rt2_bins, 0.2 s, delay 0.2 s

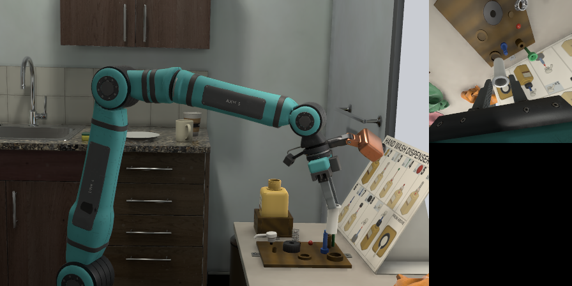R 585 -505 157, 24 -22 -94, 67 74 0, 36. Camera -359 -1790 549, 42 89 -16, 91 -42 3

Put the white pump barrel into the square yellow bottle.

0 128 163 142 133 136 140 178
